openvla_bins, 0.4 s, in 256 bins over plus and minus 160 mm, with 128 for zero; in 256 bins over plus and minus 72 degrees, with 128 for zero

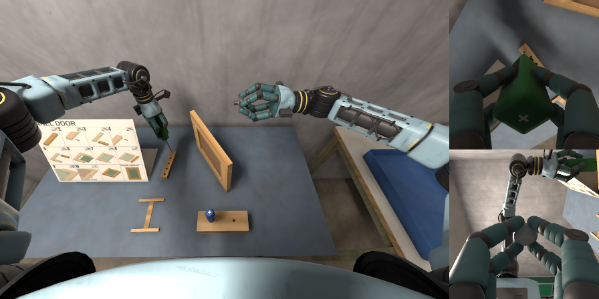R 53 -131 447, -100 0 -1, -1 57 82, 2, tips 19 -7 130, 19 12 130, -19 12 130, -19 -8 130. L -272 -98 664, 0 57 82, 68 60 -42, 18, tips 19 16 130, 19 -18 130, -19 -18 130, -19 18 130. Base. Head 0 55. Camera 719, 0 -57 -82

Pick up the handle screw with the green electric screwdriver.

128 128 128 128 128 128 0 128 128 128 128 128 128 128 128 128 128 128 128 128 124 122 128 128 128 7 128 128 128 128 128 128 128 128 128 128 128 128 128 128 128 128 128
